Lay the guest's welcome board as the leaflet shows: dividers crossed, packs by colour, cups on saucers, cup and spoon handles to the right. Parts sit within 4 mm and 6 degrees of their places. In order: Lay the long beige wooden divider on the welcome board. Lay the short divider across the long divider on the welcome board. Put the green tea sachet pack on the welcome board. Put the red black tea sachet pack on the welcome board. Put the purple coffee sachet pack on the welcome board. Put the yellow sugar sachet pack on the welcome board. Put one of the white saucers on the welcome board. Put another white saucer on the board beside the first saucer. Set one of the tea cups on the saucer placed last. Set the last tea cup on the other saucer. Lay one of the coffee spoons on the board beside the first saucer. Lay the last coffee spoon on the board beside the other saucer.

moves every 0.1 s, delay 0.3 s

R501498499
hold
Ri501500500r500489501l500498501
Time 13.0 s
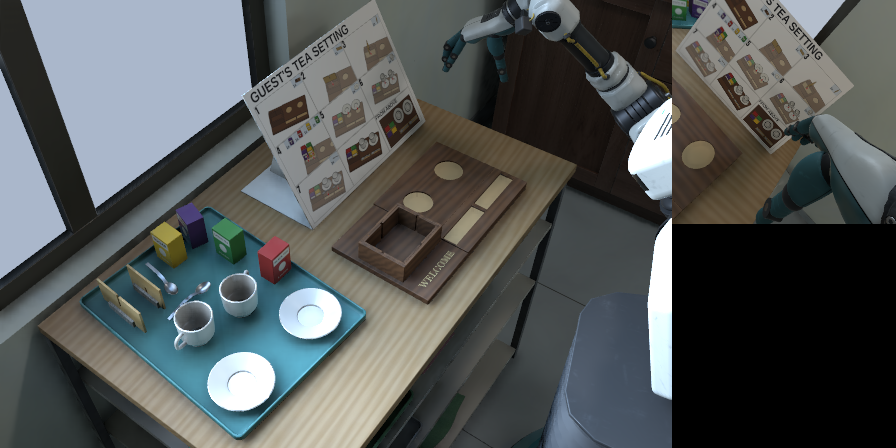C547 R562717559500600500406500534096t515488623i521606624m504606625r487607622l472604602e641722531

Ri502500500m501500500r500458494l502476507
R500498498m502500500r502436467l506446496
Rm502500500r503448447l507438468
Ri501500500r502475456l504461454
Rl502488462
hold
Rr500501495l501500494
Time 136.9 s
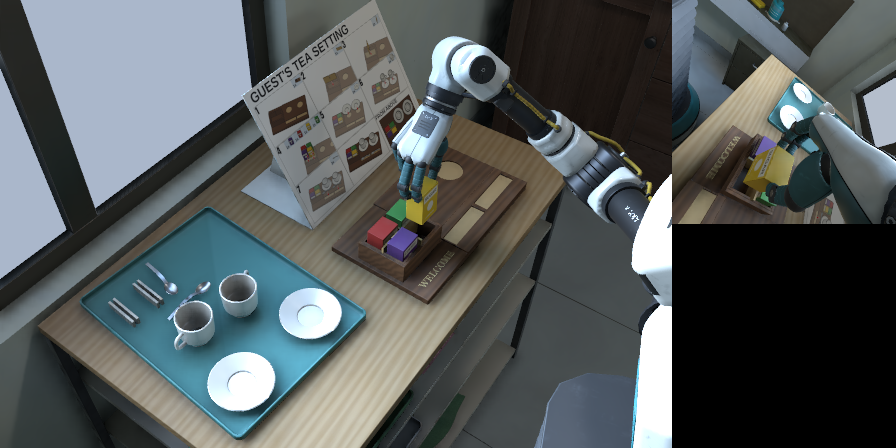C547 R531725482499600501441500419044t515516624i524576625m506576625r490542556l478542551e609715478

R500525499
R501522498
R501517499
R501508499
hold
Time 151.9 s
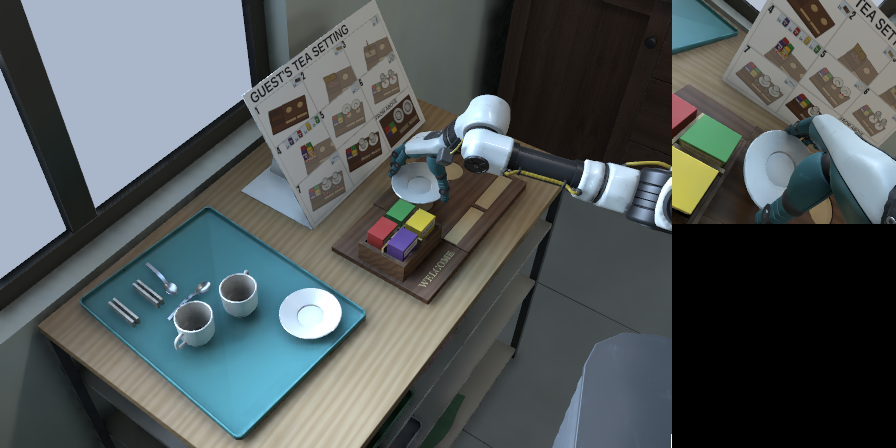C547 R533751510495600498420497559096t516486622i521607624m504605626r488602621l472601604e626712459

hold
R499503497
R499508496
R499510497
R500508499
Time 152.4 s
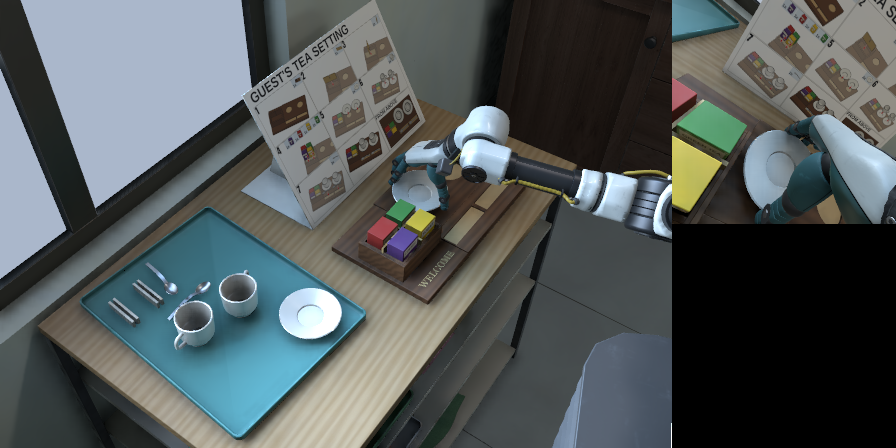C547 R533755510495600498420497559096t516486622i521607624m504605626r488602621l472601604e625714457

R500504499t498504501i500495501r500497501
hold
hold
hold
Rt500503501i500498501m500498500r500499500
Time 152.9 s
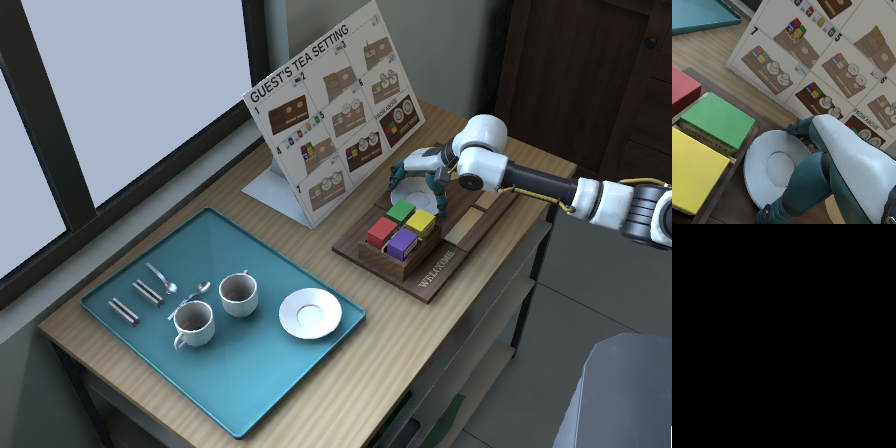C547 R532759510495600499420497559096t516486622i521606624m504604626r488601621l472601604e624716455

Rt501500500i500500501m500499500r500500499
Rt500498499i500502499m500502500r500502500l500502499
Rt500495497i500505497m500505498r500504500l500503498
Ri500503497
Rt500498498i500504497
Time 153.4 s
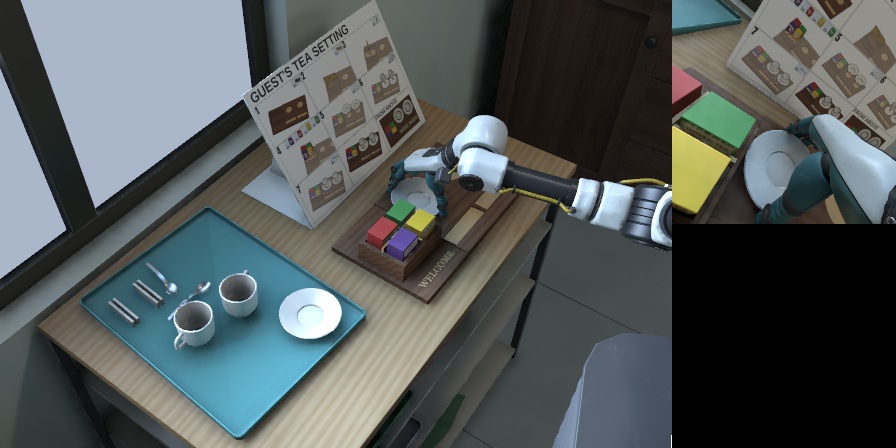C547 R533759510495600499420497559096t516484621i522607624m504605625r487602621l472601604e624716455

Rt502500500
Rt501501501i500502499m500503499r500508497l500508495
Rt499501501i500502500
Rt500501500m500503498
Ri500501500
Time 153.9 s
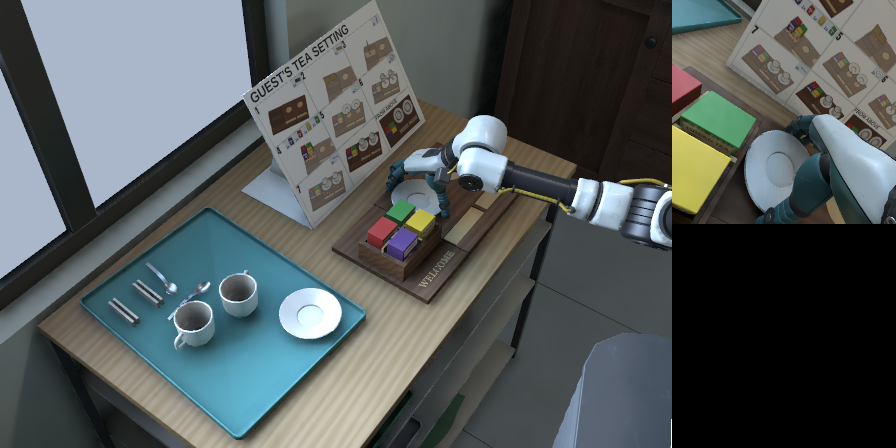C547 R533759510495600498420497559096t517481619i522610621m504610623r487607621l473602604e624716455

Rl499504497
Rt500499500
hold
R501491499t498499500
R500479498t499500500
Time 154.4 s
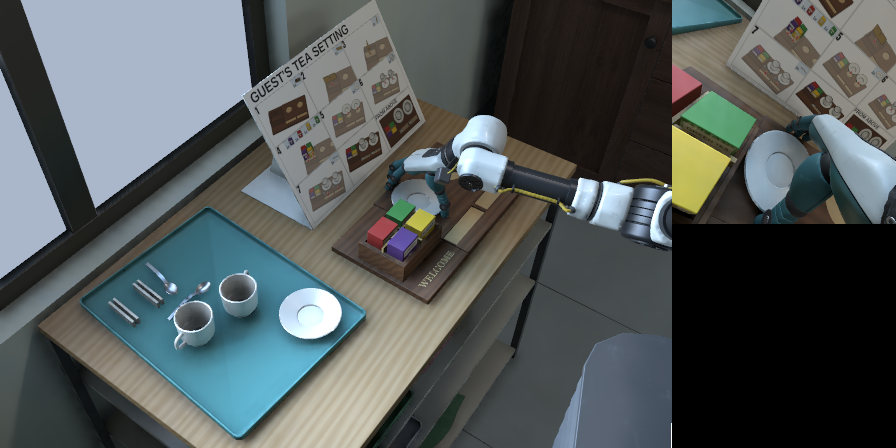C547 R533759510495600498420497559096t517482619i522612621m504613621r487613618l473608600e624716455

R496464493500498500500
R488453483500495500500
R477451470500490500500
R467461457500486500500
R460474448500482500500
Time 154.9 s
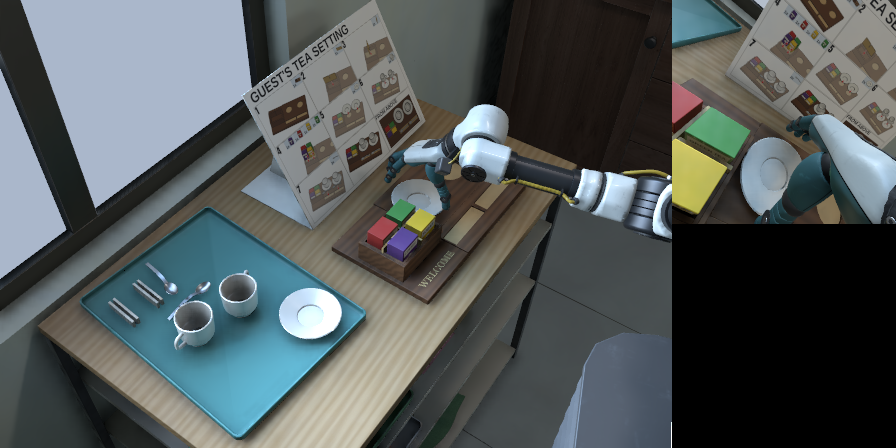C547 R532751509495600498419497558096t515481620i522612621m504613621r487613618l472608599e625714458

R456485444500481499500
R455494443500480499500
R455499443500481500500
R456503443500481500500
R456504443500481500500
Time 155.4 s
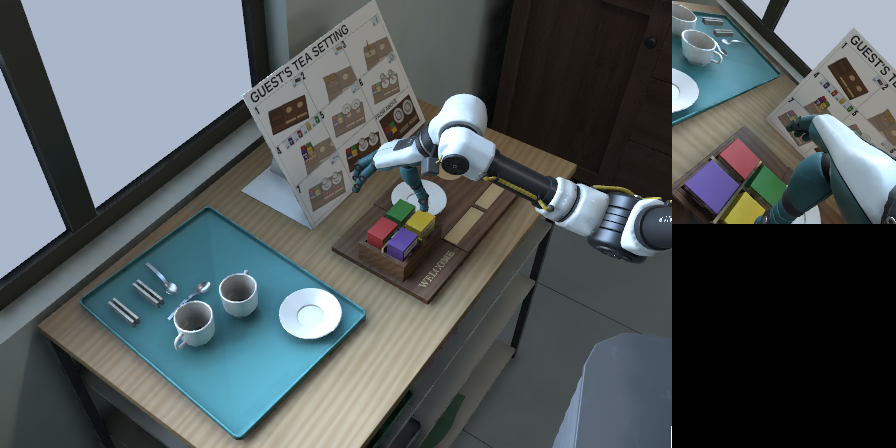C547 R515737486496600497407498536096t515481620i522612621m504613621r487613618l472608599e611719452

R456506443500480500500
R457509443500481500500
R460514447499482500500
R464522451499484500500
R473524464500488501500
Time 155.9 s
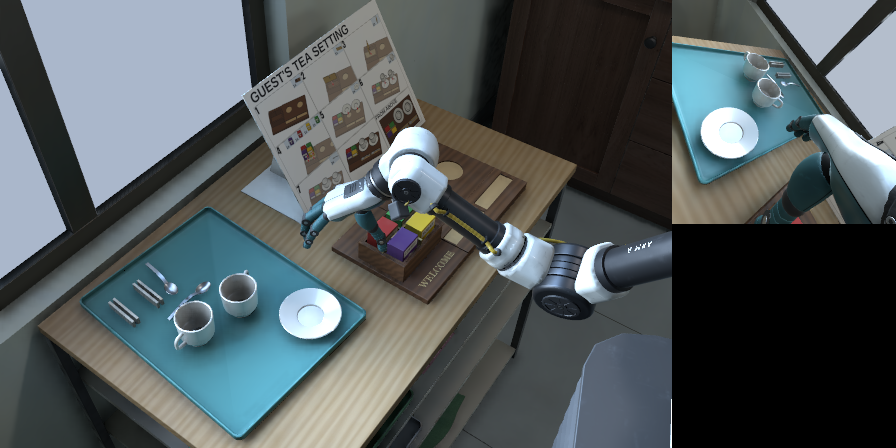C547 R493740456498600496400498501096t515481620i522612621m504613621r487613618l472608599e582726425

R485523479500493501500
R494515491
R499507497
hold
hold
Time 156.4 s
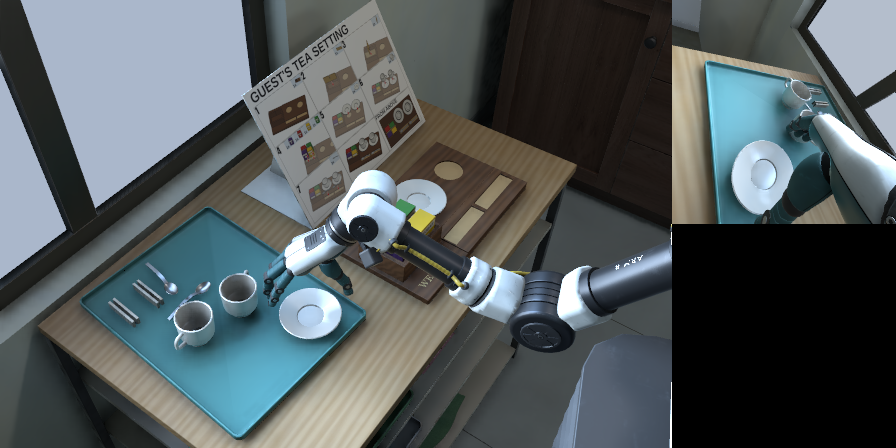C547 R482750441499600495401498483096t515481620i522612621m504613621r487613618l472608599e573724414

R500511499
R500523499
R501529499
R501524499
R501514499
hold
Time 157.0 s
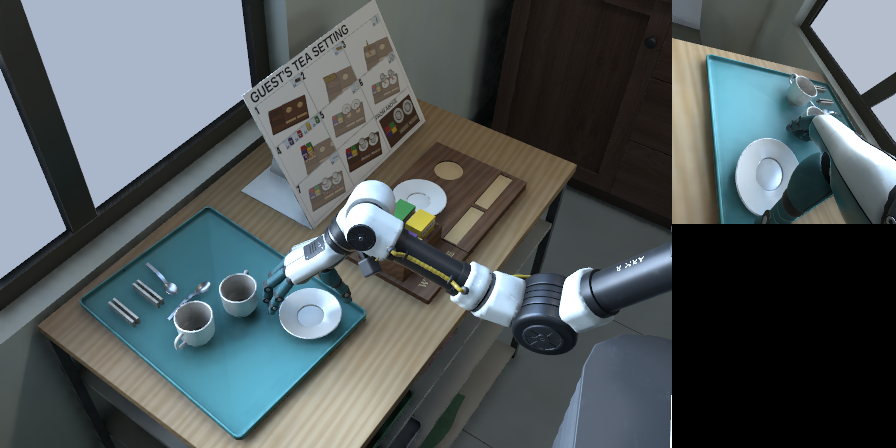C547 R482756440499600495401498483096t515481620i522612621m504613621r487613618l472608599e574725413

R500498499
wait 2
Rt500506503i499493504m500495503r500494503l500493505
hold
Ri500493503r500494503
Rt500502501i500501500m500495502r500495501l500495502
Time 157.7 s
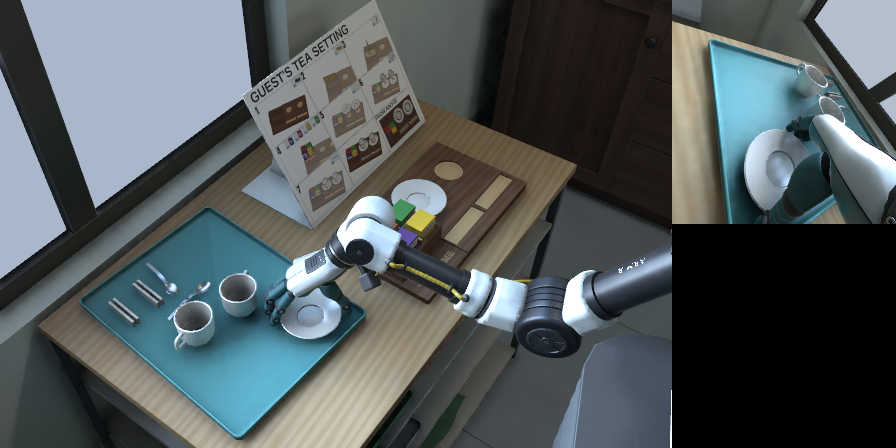C547 R482763440498600495401498483096t515481620i522612621m504613621r487613618l472608599e576726413

Rt500499499m500495501r500495500l500495502
Rr500495500l499495502
Ri500499500m500494500r500495500l499494502
Rt500505502i500496502m500499501r500498500l499508497
Rt500510503i500494502m500499500
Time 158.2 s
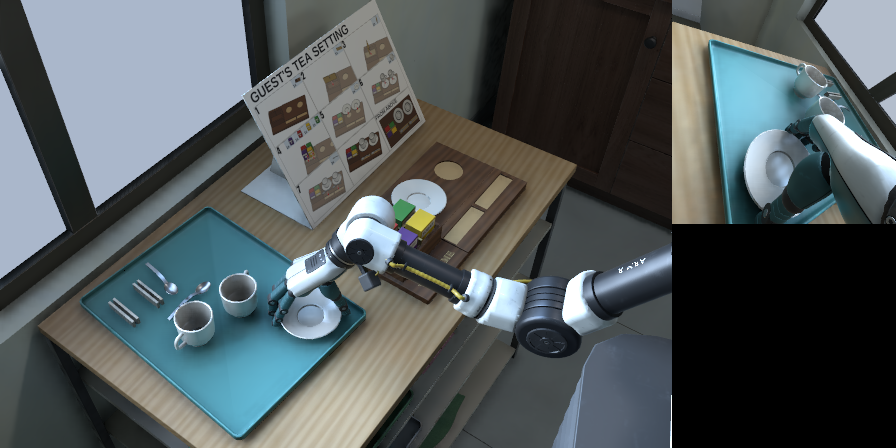C547 R482763440498600495401498483096t516484621i521609623m504605625r487603621l473594607e576726413

Rt500512504i500494502
Rt500510503i500495502m500498500
Rr500497501
hold
Rt500509502r500498500
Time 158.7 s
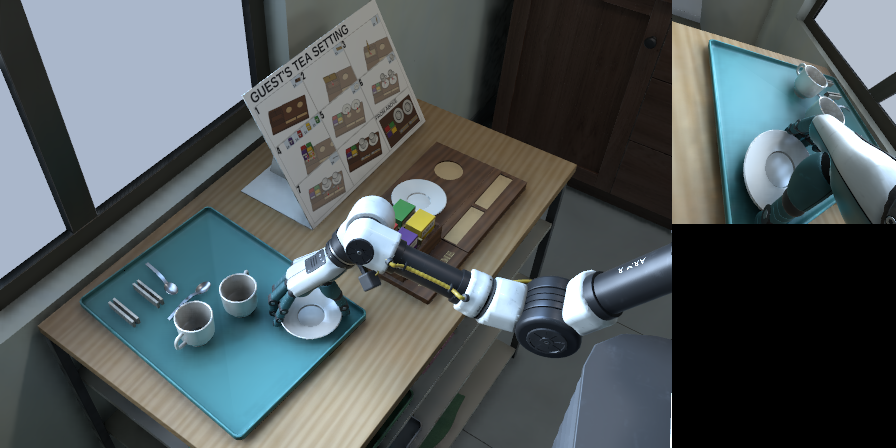C547 R482763440498600495401498483096t515486622i521607624m504604625r487601621l473598606e576726413

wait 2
R500498499
R500496499t499507502m500497501
R500493499
R501488500
R504476503
R508463509501501500500
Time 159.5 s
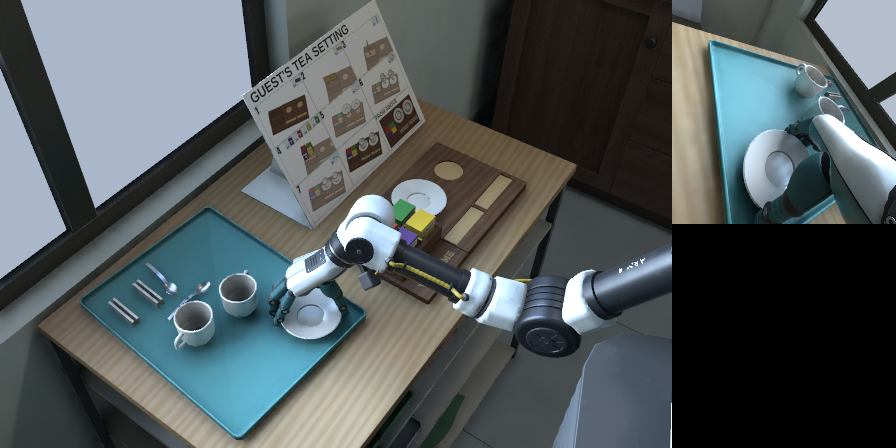C547 R482762440499600495401498483096t516486622i521607624m504604626r487601621l472599605e575726413

R519454522501502500500
R530453536500503500500
R539461548500504500500
R544469554500505500500
R546478556500505499500
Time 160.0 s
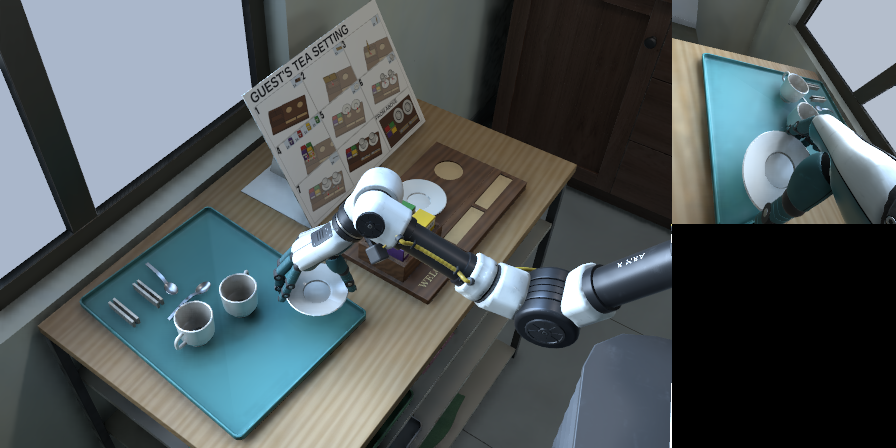C547 R486748446498600496401498485096t515485622i521606624m504603626r487600621l473599605e576725417

R547482557500505499500
R548487558500505500500
R548490558500505500500
R548493558499505500500
R548495559500506500500
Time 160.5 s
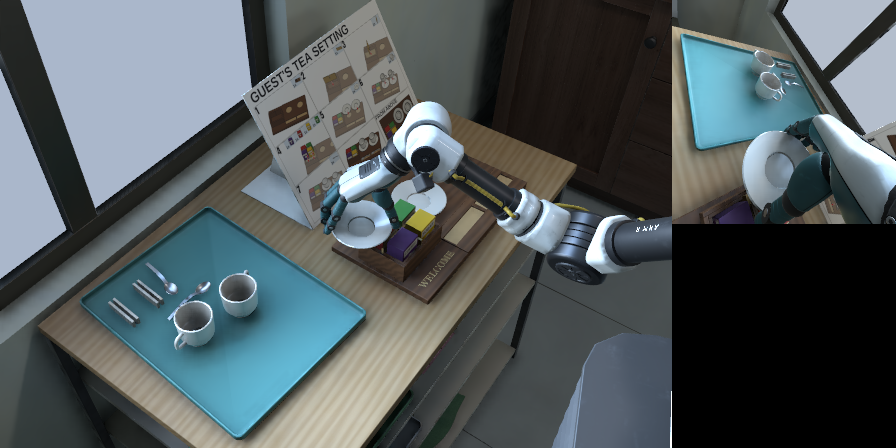C547 R506736474498600496400498493096t515485622i521606624m504603626r487600621l473599605e593721443

R548497559500506500500
R548500559500505500500
R547504558500505500500
R547510557500505500500
R545519554501505500500
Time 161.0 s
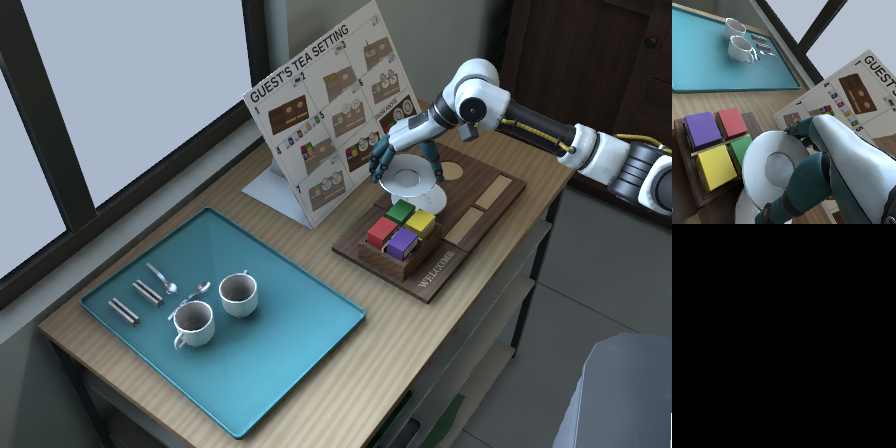C547 R530735506498600495400498502096t515485622i521606624m504603626r487600621l473599605e622700468

R541528550501505500500
R529533535
R518533520500502500500
R508526507
R503517501
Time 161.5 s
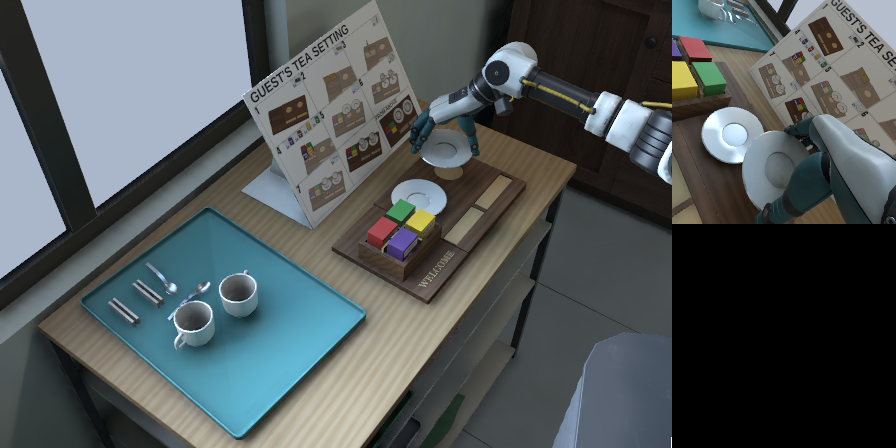C547 R548744531497600496401498510096t515485622i521606624m504603626r487600621l473599605e626692472

R501507498
hold
Rt501508502i499496501m500499500r501499501
hold
hold
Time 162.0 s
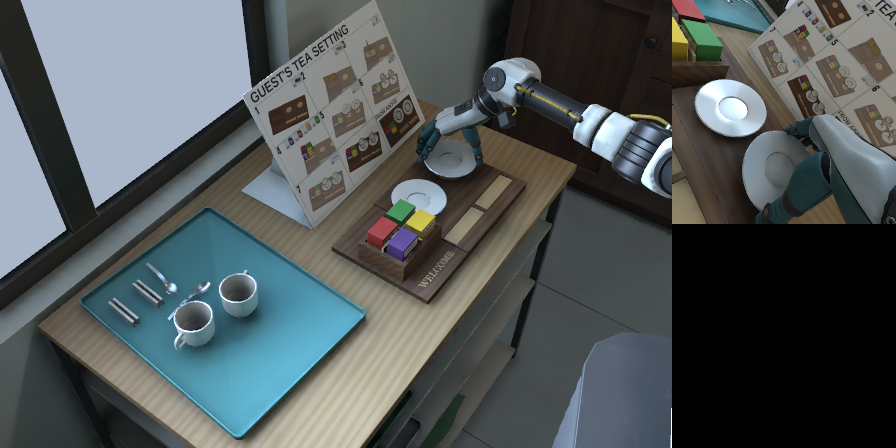C547 R550754535497600496401498511096t515485622i521606624m504603626r487600621l473599605e620697470

hold
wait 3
R500502497t498507502m500498500
R500507496
R500510496
R501508497
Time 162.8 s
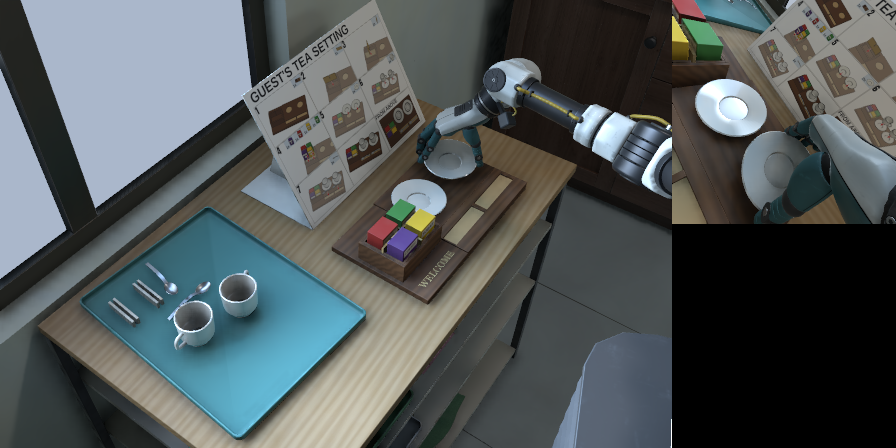C547 R550754534497600496401498511096t516486622i521606624m504604626r488600622l473599605e620697470

R501504498
hold
Rt501509502i500498500
hold
hold
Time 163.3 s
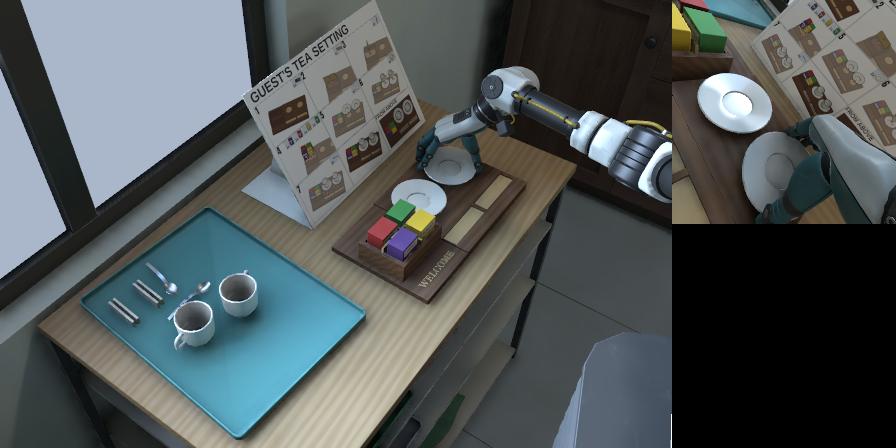C547 R550759534497600496401498511096t514484621i521605624m504603626r488600622l473599605e619699469

Rt500503501i500498501m500499500l500501500
Rt499499499i500499500m500499500
Rt499496498i500501500m500502500r500502500l500502499
Rt499495497i500504498m500504499r500504500l500503498
Rt499495497i500510495m500510496r500512496l500506496
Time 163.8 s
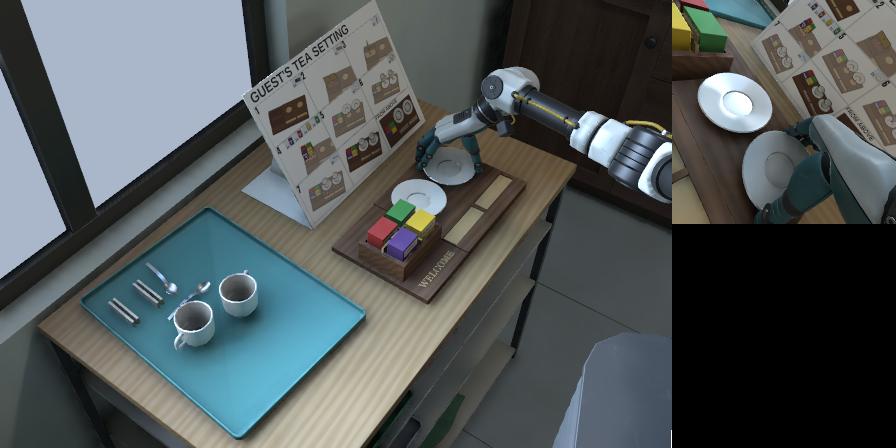C547 R550759534497600496401498511096t516485622i521606624m503604625r488600622l472599605e619699469

Rt500498498m500509496r500511496l500510494
Rt500501500m500506497
Rm501501499l499508494
R501491498t500502501l499504497
R502480498500499500500
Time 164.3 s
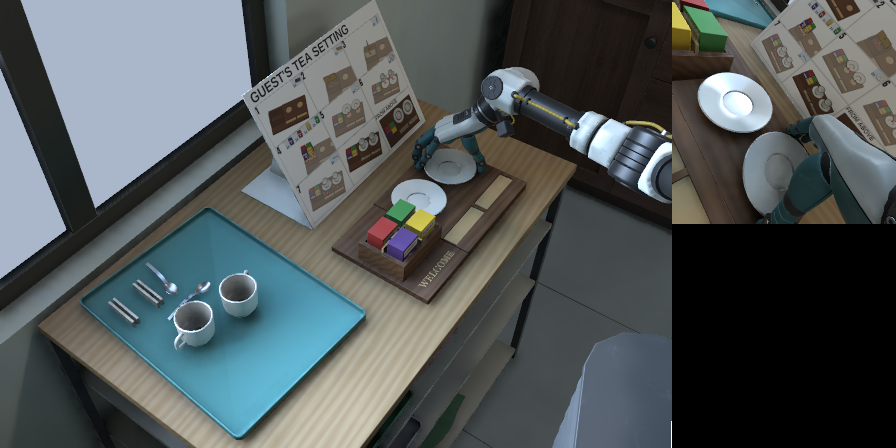C547 R550759534497600496401498511096t515479618i521610622m503613622r488611619l473605602e619699469

R508469494501491500500
R517464487502478500500l499502499
R525466480502467500500
R530470477502460500500
R532475476501457500500
